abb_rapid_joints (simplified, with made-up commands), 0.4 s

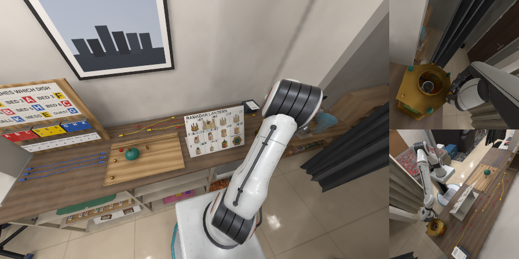R joints 46 31 92 -62 60 80, 424 -550 951, 0 0 -100, -42 -91 0, 7, tips 27 53 177, 29 87 179, 8 75 177, -14 58 88, -31 58 79. Torso joints 531. Base. Head -15 48. Camera 17 134 1597, 65 -17 -74, -26 -97 0
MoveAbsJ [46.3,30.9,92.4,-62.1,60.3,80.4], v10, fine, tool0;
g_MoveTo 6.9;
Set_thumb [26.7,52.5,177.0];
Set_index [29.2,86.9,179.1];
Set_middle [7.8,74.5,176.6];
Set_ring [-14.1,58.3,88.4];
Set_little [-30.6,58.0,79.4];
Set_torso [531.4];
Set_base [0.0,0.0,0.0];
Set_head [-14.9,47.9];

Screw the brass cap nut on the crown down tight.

MoveAbsJ [46.3,31.0,92.4,-62.1,60.2,80.6], v10, fine, tool0;
g_MoveTo 10.0;
Set_thumb [33.1,50.2,176.8];
Set_index [26.3,91.3,179.0];
Set_middle [2.2,73.4,178.4];
Set_ring [-14.3,57.7,88.0];
Set_little [-30.5,58.0,79.0];
Set_head [-15.0,47.9];
